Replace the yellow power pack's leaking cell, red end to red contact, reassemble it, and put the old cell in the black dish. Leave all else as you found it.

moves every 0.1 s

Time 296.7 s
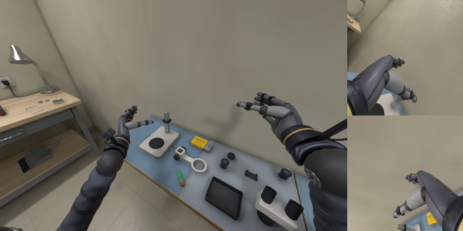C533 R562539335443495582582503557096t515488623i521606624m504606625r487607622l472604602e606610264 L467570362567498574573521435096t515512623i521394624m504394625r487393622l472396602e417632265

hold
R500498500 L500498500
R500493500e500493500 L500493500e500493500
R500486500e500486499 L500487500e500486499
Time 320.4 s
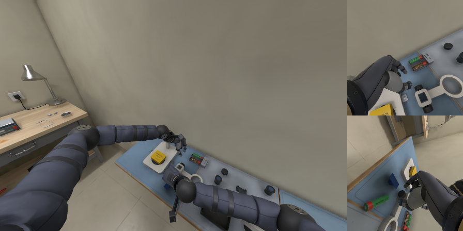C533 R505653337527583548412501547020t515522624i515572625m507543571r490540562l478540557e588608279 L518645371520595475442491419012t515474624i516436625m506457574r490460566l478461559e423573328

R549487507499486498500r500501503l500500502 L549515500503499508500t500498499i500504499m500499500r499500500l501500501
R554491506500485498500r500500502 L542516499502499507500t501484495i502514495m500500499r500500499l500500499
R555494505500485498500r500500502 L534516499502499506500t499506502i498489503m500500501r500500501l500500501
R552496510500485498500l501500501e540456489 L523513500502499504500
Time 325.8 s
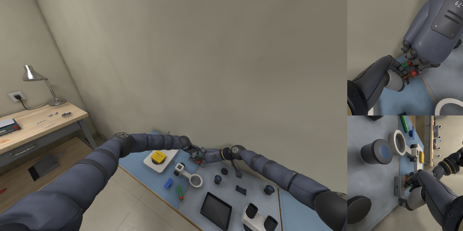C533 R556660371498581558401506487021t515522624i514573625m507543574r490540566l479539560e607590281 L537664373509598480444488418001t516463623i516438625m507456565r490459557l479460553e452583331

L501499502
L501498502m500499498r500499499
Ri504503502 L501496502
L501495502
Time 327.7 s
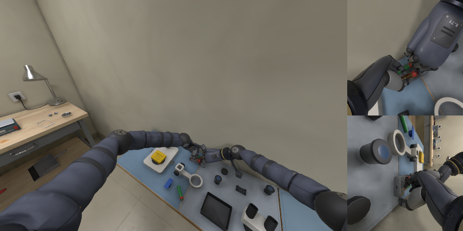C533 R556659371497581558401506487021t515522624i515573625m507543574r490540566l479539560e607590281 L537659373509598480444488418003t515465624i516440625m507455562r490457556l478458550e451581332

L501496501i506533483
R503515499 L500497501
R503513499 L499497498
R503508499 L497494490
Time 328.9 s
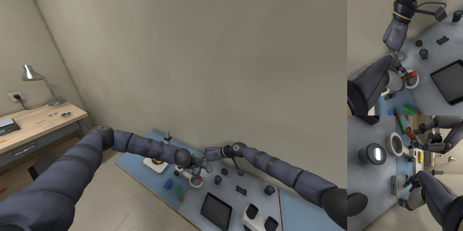C533 R556655369500582557401509487021t515522624i517573626m507543574r490540566l479539560e610585280 L533647334510597480444489418003t515466624i516440625m507455562r490457556l478458550e437576331

R504483479 L530491452500501500500e535506502
R505477468i499500500 L531498454e538511499
R506473458 L527507457499501501500t505470486i506532484e536515496
R506471452 L519515464e530517494
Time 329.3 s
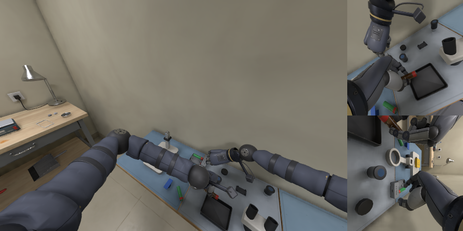C533 R558646356500582557401509487021t515522624i515573625m507543574r490540566l479539560e621576271 L546646314509597479444488418003t515466624i516440625m507455562r490457556l478458550e452581331

R506472449 L512520471500501500500
R505474453 L507519481
R505478461 L503515488
R503485472 L500508495
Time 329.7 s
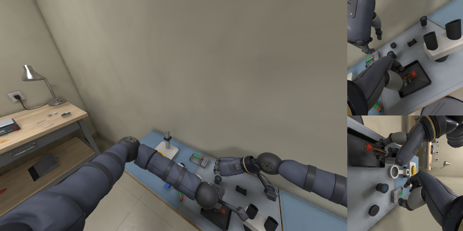C533 R561634336500582558401509487021t515522624i515573625m507543574r490540566l479539560e632567256 L550654305509597479443488419003t515466624i516440625m507455562r490457556l478458550e459588328

R502490483e507492486
R501496492e502493496
R500499498e500497500
L500500500
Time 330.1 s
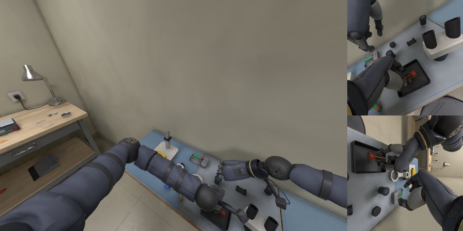C533 R561631331500582557401509487021t515522624i515573625m507543574r490540566l479539560e634565252 L550654305509597479443488419003t515466624i516440625m507455562r490457556l478458550e459588328

hold
Rt500498501 Lt504472488i506530486
L501502501t504476490i505526488
Rt500499500 L501505502t503478492i504524490
L502509502t503480492i504522491
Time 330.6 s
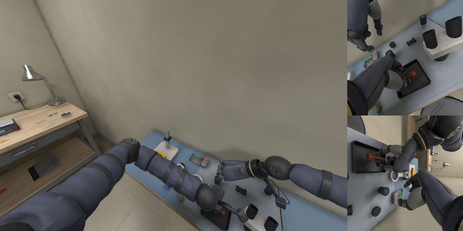C533 R561631331500582557401509487023t515520625i515573625m507543574r490540566l479539560e634565252 L550655305509597479443488419003t516466624i518439625m507455562r490457556l478458550e459589327

L502513502t502481493i501521491
L501514502500499499500t504485495i498517493
L501514501t504488496i501513495e501505498
L500512500500500500500i502512496e502504498
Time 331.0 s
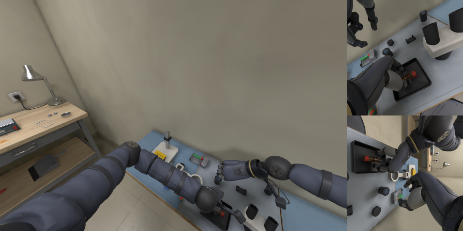C533 R561631331500582557401509487023t515520624i515573625m507543574r490540566l479539560e634565252 L551661306509597479443488418005t516467624i516440625m507455562r490457556l478458550e459592326

L500508500e501504498
L500505500t501488496
L500503500
hold
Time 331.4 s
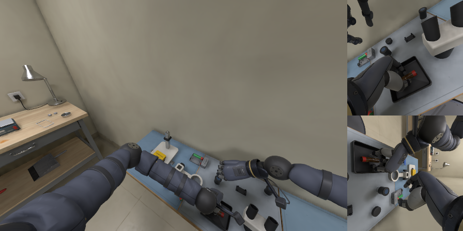C533 R561631331500582557401509487023t515520624i515573625m507543574r490540566l479539560e634565252 L551664306509597479443488419005t517468624i516440625m507455562r490457556l478458550e460593325

Li502511496
Lt500487496i502512496
hold
Lt500490497i501509497
Lt500497499i500503499
L500499500t500501500i500499500
L500497500t500502500i500498500
L499493500t500503500i500497500
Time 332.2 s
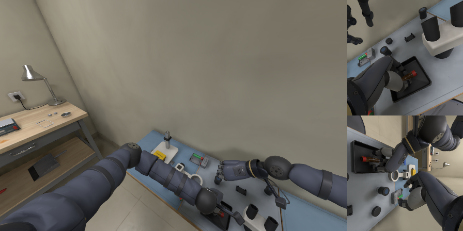C533 R561631331500582557401509487023t515520624i515573625m507543574r490540566l479539560e634565252 L551663306509597479443488419008t517469624i515438625m507455562r490457556l478458550e460593326

L498488501t500504500i500496500
L496486502501502500500t500512500i500488500m500501505r500502504l501502504
L490486504502505499500t499515500i500484500m500501506l501503504
L483488507503508499500m500500506r500502507l500501504e481484508
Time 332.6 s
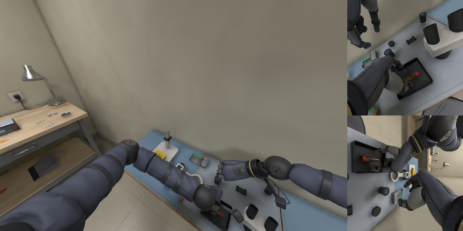C533 R561631331500582557401509487023t515520624i515573625m507543574r490540566l479539560e634565252 L548658307509598480440490421024t516480624i515426625m507456566r490458559l478460553e456589327

L476492510505512499500t499507500m500500506r500500504l500501502
L471496512506515498500m500500505r500500504l500500502
L468498513507516498500m500501504
L467498514507516498500r500500502l501500502e460482502
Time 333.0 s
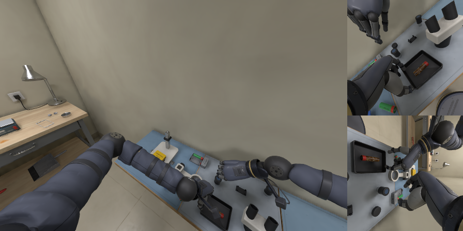C533 R561631331500582557401509487023t515520624i515573625m507543574r490540566l479539560e634565252 L537655312508599488425498434034t515487624i515420625m507456573r490459564l478460556e442583330

L466499514507516498500r500500502e461482499
L466500514507516498500l501500502e461481497
L467500513506516498500r500501501l500500502
L467499514506516498500
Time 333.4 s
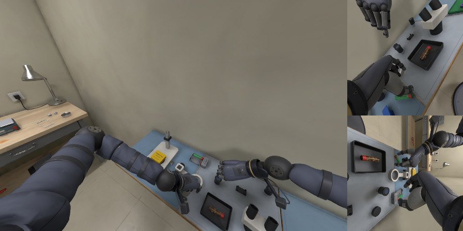C533 R561631331500582557401509487023t515520624i515573625m507543574r490540566l479539560e634565252 L522655319509600497411507455033t515487624i515420625m507457574r490459566l479461559e425574329

L470499512506515498500
L475499510505512498500
L483500507503509499500
L489500505502505500500
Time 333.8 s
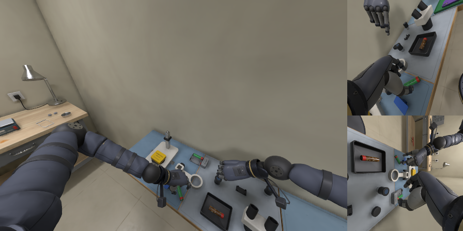C533 R562631331500582557401509487023t515520624i515573625m507543574r490540566l479539560e634565252 L511655323512599502404512473033t515487624i515420625m507457574r490460566l478461559e414568325

L495500503501502500500
hold
hold
L500500500500500500500
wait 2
L500502500t500491500i500508500
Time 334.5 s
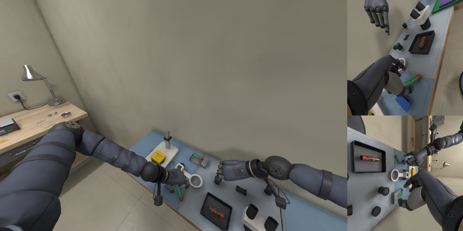C533 R561631331500582557401509487023t515520624i515573625m507543574r490540566l479539560e634565252 L509655324512599503404512476033t515487624i515420625m507457574r490460566l478461559e413567325

L500504500t500497500i500502500
L501507500t500492499i500508499m500500499r500500499l501500499
L501510501t500496500i500504500m500500501r500500501l501500500
L501513501r500500501
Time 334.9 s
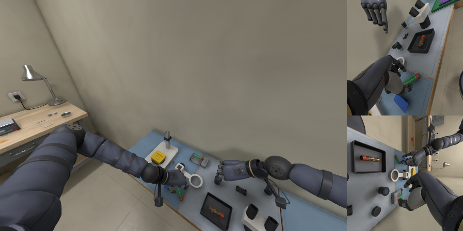C533 R561631331500582557401509487023t515520624i515573625m507543574r490540566l479539560e634565252 L510658324512599503404512475022t516479624i515428625m507457573r490460566l479461559e414570325

L501514500t500497501i500503501
L500513499t500498500i500502500r500500499
L500511499t500491498i501510498m500500498r500500498l500500499
L500508500t500497499i500504499m499500500r500500499l500501500
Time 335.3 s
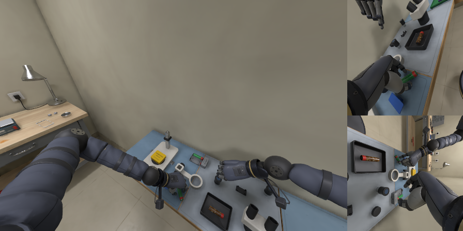C533 R561631331500582557401509487023t515520624i515573625m507543574r490540566l479539560e634565252 L510664324512599503404512475015t516475624i516432625m507457574r490460566l479461559e414575324

L500505500t500492498i500508498m500500498r500500498l500500499
L500503500t499503501i499496501m500500501r500500501l500500501
L500501500t499504501i499495501
Lt499506502
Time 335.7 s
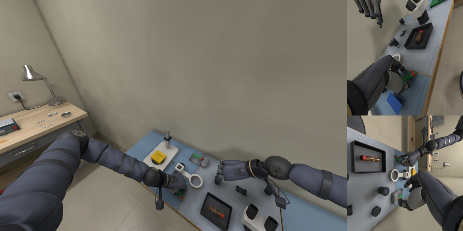C533 R561631331500582557401509487023t515520624i515573625m507543574r490540566l479539560e634565252 L510665324512599503404512476011t515472623i515433625m507457574r490460566l479461559e414576324

Lt500506501
Lt500500501i500503500
Lt500497500
Li500504500
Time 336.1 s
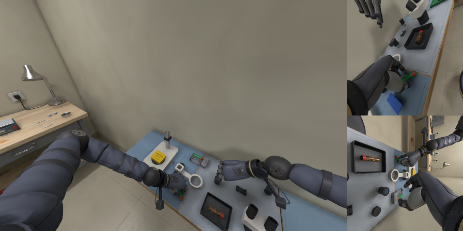C533 R561631331500582557401509487023t515520624i515573625m507543574r490540566l479539560e634565252 L510665324512599503404512476011t515471624i515434625m507457574r490460566l479461560e415576324

Lt500496500i500504500
Li500504500
Li500504500
Lt499496500i500504500
Li501505500
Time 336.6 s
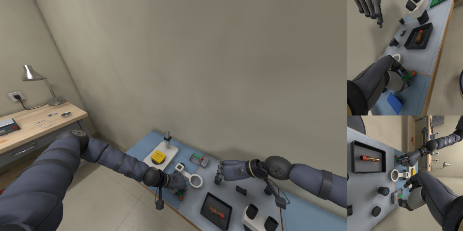C533 R561631331500582557401509487023t515520624i515573625m507543574r490540566l479539560e634565252 L510665324512599503404512476006t515469624i515438626m507457574r490460566l479461560e414575324

Lt500492498i501508498m500500499r500500499l500500499
Lt502483494i503516494m500500497r500500497l501500497
Lt503475490i504523489
Lm500500497r500500497l501499497
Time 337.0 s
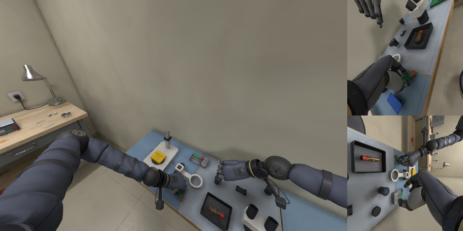C533 R561631331500582557401509487023t515520624i515573625m507543574r490540566l479539560e634565252 L510665324512599503404512476003t515467624i516440625m507457572r490460564l479461557e414576324

Lt502475490i504524490m500500497r500500497l501500497
L500499500m500500497r500500497l500500498
L500496500m500500497r500500497l500500498e502494502
L501490502500499501500
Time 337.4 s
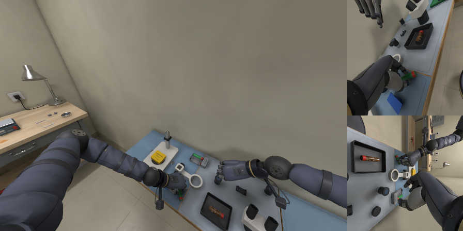C533 R561631331500582557401509487023t515520624i515573625m507543574r490540566l479539560e634565252 L510664324512599503404512475003t514466624i518440626m507457568r490460560l479461554e415575324

L503482504500497501500t505477491i502525489m500500497r500499497l500499498
L505476508499494502500
L508472514498491503500m500500497l500499498
L513474522497488504500t506476491r500499499
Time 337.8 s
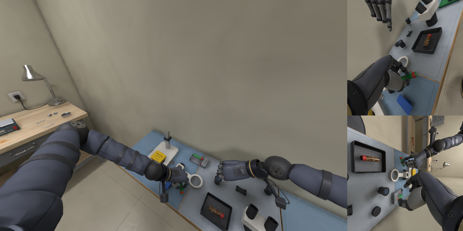C533 R562632331500582557401509487023t515520624i515573625m507543574r490540566l479539560e634565252 L512655328509600502406509467002t514466624i519440626m507457565r490459558l478459552e417566327

L518480530497485505500
L522489537497484505500t507476491m500499499r500499499l500499499e534482512
L524497541497484505500e540486512
L525502543497484505500e544490509
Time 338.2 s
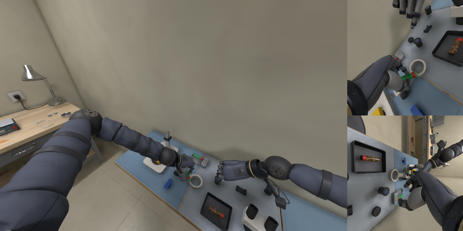C533 R561631331500582557401509487023t515520624i515573625m507543574r490540566l479539560e634565252 L521649343501600498416500446003t515466624i519440626m507456564r490458556l478458551e431558332

L526504544497484505500m500499499r499499499
L525506543497484505500
L524508541497484504500e538511501
L521511536498485504500t507476490r500499500e532523499
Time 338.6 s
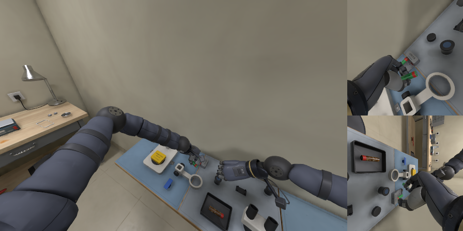C533 R561632331500582557401509487023t515520624i515573625m507543574r490540566l479539560e634565252 L531652362495600492432491427003t515466624i519440626m507455563r490458556l478458551e450559334

L517514529498488504500e527527497
L511513520499491502500e520524497
L506510512500494501500e512516497
L502505505e504508498
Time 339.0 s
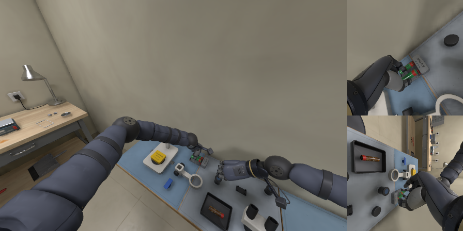C533 R561631331500582557401509487023t515520624i515573625m507543574r490540566l479539560e634565252 L537657372492599489444486418004t519466624i519440626m507455563r490457556l478458551e460568333

hold
hold
hold
hold
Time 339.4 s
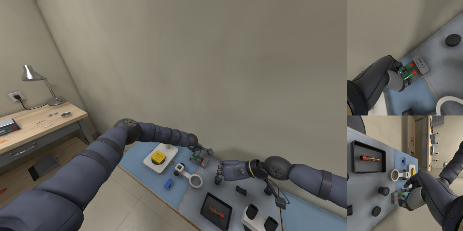C533 R561632331500582557401509487023t515520624i515573625m507543574r490540566l479539560e634565252 L537658372493599489444487418004t519466624i519440626m507455563r490457556l478458551e460569333

L500500500500500501500t504469485i503532483
L500501500t504467484i503534481
L500502500501500502500t504467484
L500504500502501503500t502467484i507533482
